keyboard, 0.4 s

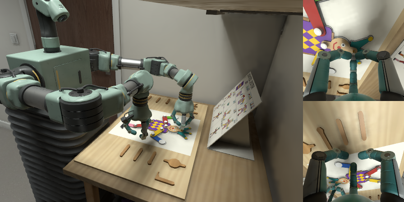R -32 477 652, 0 100 0, -40 0 92, 26, tips 0 -21 132, 18 10 132, -18 11 132. L 167 504 768, 0 100 -1, 91 0 41, 10, tips 0 13 132, 12 -6 132, -11 -7 132. Base. Camera 547, 2 44 90, 100 -4 0

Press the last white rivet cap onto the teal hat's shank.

L> d1 f11 w1 x10
